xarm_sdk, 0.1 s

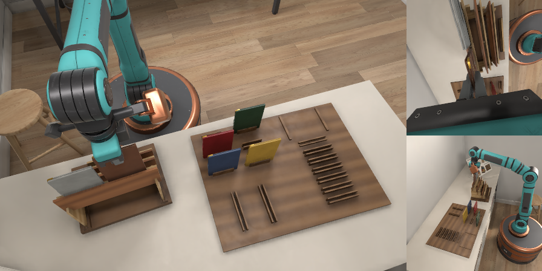R 635 -189 315, 0 0 -100, -99 14 0, 6. Base. Camera 998 -154 930, -45 23 -86, 47 88 -1
arm.set_servo_cartesian([635.2, -189.3, 315.1, -179.9, 0.1, -98.3])
arm.set_gripper_position(47)
base.move(0.0, 0.0, 0.0)

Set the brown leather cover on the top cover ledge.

arm.set_servo_cartesian([636.4, -190.0, 312.8, -179.9, 0.1, -98.4])
arm.set_gripper_position(1)
base.move(-0.1, 0.0, 0.0)
